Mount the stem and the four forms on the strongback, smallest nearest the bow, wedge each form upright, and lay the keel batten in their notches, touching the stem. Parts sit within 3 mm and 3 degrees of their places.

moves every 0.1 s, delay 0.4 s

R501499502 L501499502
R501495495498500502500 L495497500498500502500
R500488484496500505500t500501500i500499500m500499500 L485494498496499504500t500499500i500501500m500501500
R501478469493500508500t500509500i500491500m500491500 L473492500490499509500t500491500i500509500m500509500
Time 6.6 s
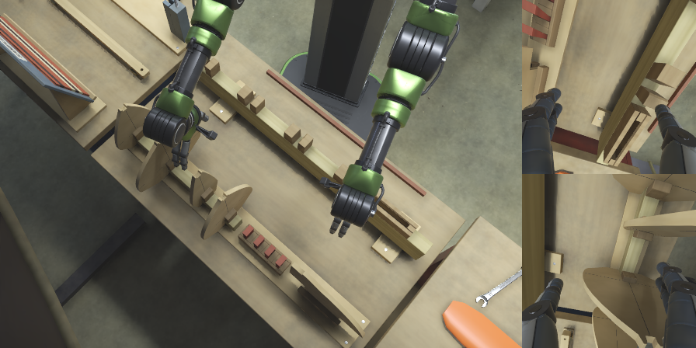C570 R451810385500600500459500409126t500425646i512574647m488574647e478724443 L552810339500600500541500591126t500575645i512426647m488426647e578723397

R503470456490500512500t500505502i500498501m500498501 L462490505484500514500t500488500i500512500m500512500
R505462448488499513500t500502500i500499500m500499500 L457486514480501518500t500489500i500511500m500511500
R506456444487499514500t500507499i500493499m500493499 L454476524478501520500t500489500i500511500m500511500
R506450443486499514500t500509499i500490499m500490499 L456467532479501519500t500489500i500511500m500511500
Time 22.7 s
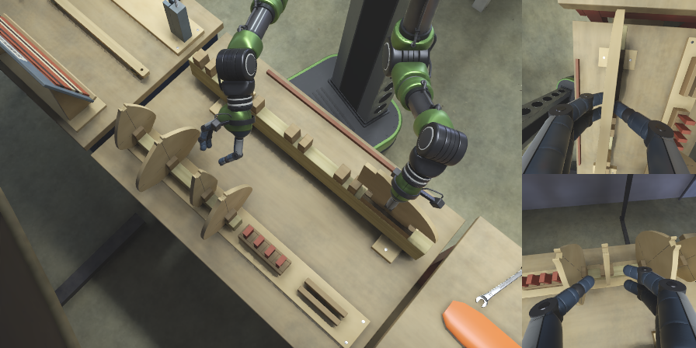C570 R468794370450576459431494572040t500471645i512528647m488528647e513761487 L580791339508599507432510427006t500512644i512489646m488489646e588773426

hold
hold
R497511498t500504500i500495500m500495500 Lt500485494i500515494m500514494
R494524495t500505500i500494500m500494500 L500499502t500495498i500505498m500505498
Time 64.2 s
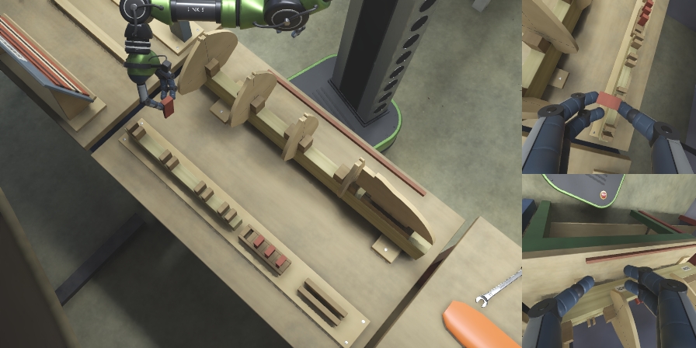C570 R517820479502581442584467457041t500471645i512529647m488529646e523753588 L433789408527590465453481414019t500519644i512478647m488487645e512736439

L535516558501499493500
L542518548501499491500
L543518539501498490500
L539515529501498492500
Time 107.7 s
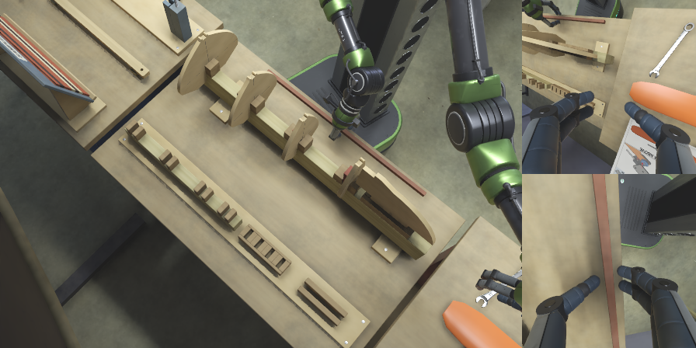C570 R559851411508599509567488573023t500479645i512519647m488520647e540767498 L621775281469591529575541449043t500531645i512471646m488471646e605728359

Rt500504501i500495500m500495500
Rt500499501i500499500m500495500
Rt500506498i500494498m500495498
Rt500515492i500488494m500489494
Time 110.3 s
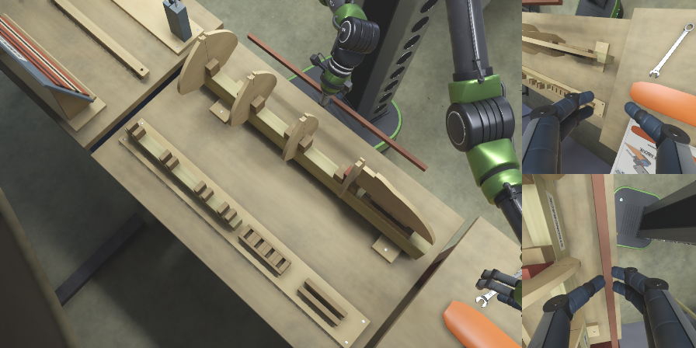C570 R544802413508599508567489574006t500487644i512510646m488510646e534769504 L621775282469591529575542449043t500531645i512471646m488471646e605728358

R442469489
R450488491
R464501493501500500500
R479506497
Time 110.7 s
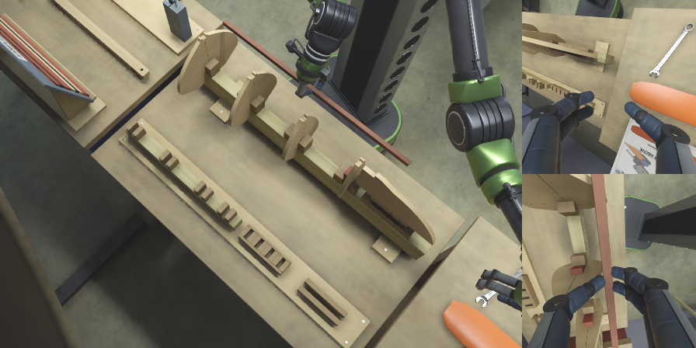C570 R527782410508599507567489573006t500487644i512510646m488510646e531766495 L621775281469591529575542449043t500531645i512471646m488471646e605728359

hold
hold
R500500501
hold
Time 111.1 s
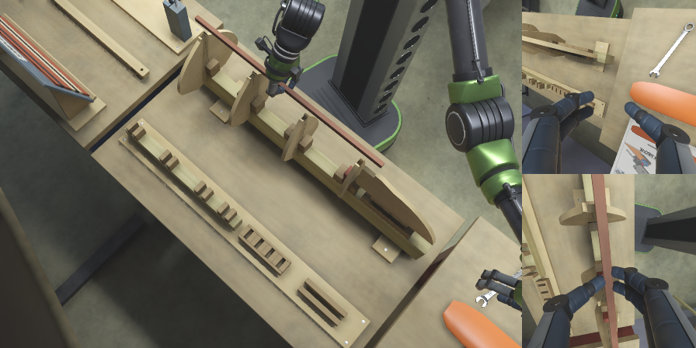C570 R511776406508599509567488573006t500487644i512510646m488510646e525763488 L620775281469591529575541449043t500531645i512471646m488471646e605728359

hold
hold
hold
R499499503
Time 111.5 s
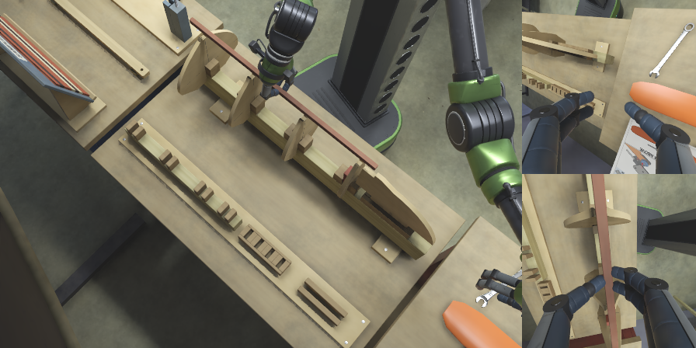C570 R508777406508599509567488573006t500487644i512510646m488510646e524763488 L621775281469591529575542449043t500531645i512471646m488471646e606728359

hold
hold
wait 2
R502507501498500502500
R503514500497500503500
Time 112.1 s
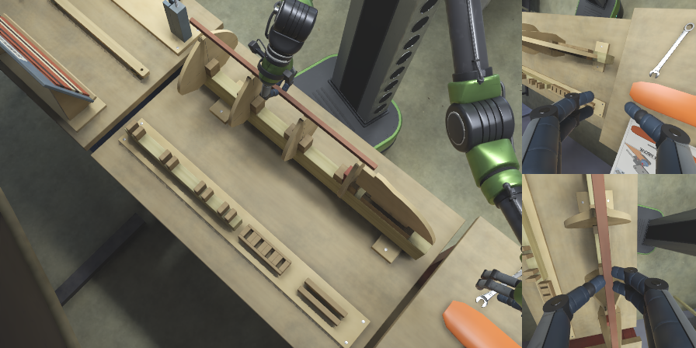C570 R508777406508599509567488573006t500487644i512510646m488510646e524763488 L621775281469591529575542449043t500531645i512471646m488471646e605728359

R504518500497500503500
R503517500
R503515500
R503512500
R503508499
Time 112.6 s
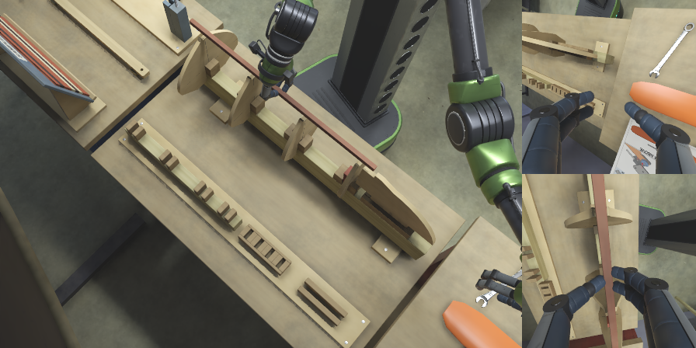C570 R508779406507599508568490573006t500487644i512510646m488510646e524764490 L621775281469591529575542449043t500531645i512471646m488471646e605728359

R504505499
R503502499
hold
R501500501499500500500
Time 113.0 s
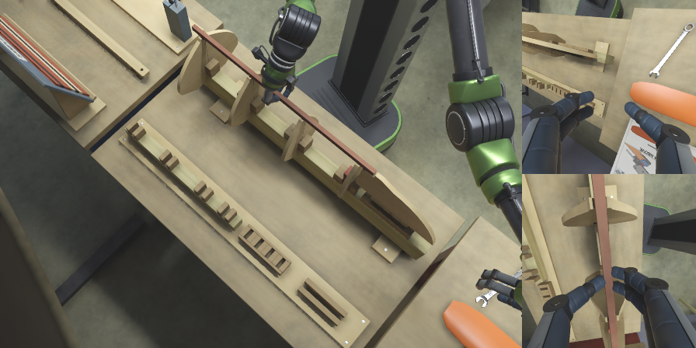C570 R509784405505600506568492573006t500487644i512510646m488510646e525765492 L621775282469591529575542449043t500531645i512471646m488471646e605728359

hold
hold
hold
Rt500510496i500490496m500491496
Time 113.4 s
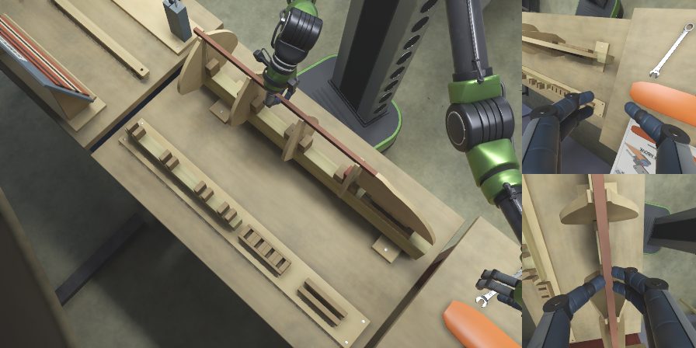C570 R510786404505600506568492573006t500487644i512510646m488510646e525765492 L621775281469591529575542449043t500531645i512471646m488471646e605728359

R501499501t500499500i500499500m500499500
Rt500499500i500501500m500501500
R501497501t500498500i500503500m500503500
R500488501t500497500i500504500m500504500
R500477501t500501500i500500499m500500499
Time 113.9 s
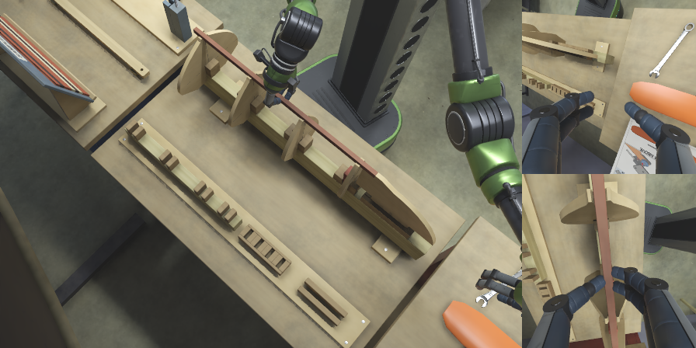C570 R510786404505600506568492573006t500487644i512510646m488510646e525765493 L621775282469591529575542449043t500531645i512471646m488471646e605728359

R500465502t500492500i500510500m500509500
R500458502t500495500i500506500m500506500
R500458502t500486501i500514501m500514501
R500464502i500511500m500512500
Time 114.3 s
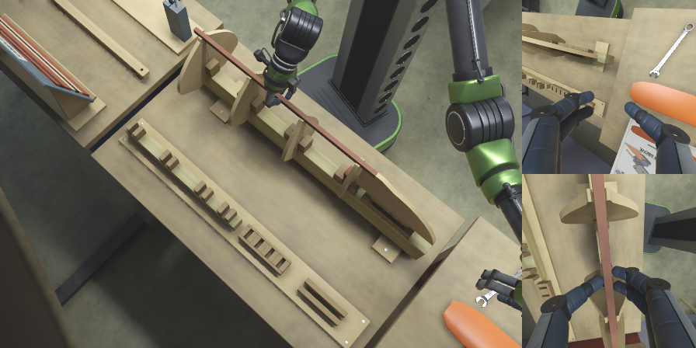C570 R510785404505600506568492573012t500484645i512513647m488513646e525765492 L621775281469591529575542449043t500531645i512471646m488471646e605728359

R500477502i500509500
hold
Rm500502500
hold
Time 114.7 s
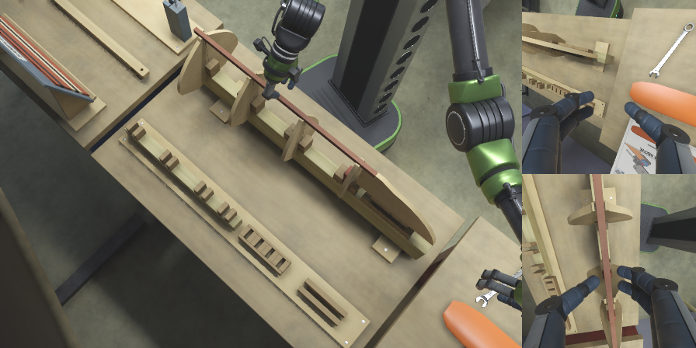C570 R510773404505600505568493573027t500477645i512521647m488521646e525763487 L621775281469591529575542449043t500531645i512471646m488471646e605728359

hold
R501499501
hold
hold
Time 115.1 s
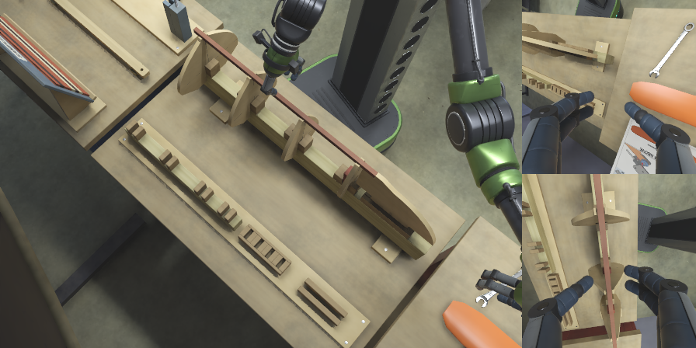C570 R510767404505600505568492573043t500469646i512529647m488530646e525761484 L621775281469591529575542449043t500531645i512471646m488471646e605728359

hold
hold
hold
hold
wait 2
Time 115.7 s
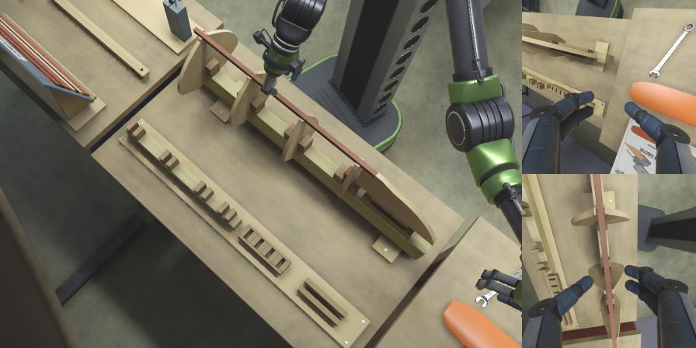C570 R510767404505600506568492573043t500469646i512530647m488530646e525761484 L621775281469591529575542449043t500531645i512471646m488471646e605728359

hold
hold
hold
hold
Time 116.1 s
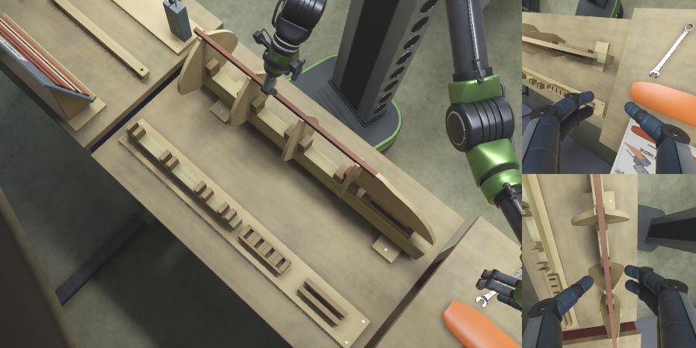C570 R510767404505600506568492573043t500469646i512530647m488530646e525761484 L621775281469591529575542449043t500531645i512471646m488471646e605728359

hold
hold
hold
hold
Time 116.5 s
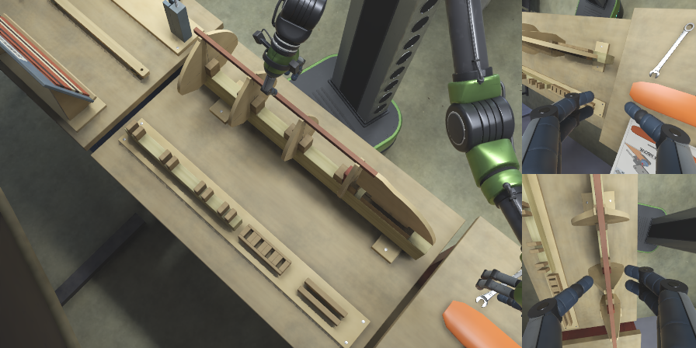C570 R510767404505600506568492573043t500469646i512530647m488530646e525761484 L621775281469591529575542449043t500531645i512471646m488471646e605728359

done
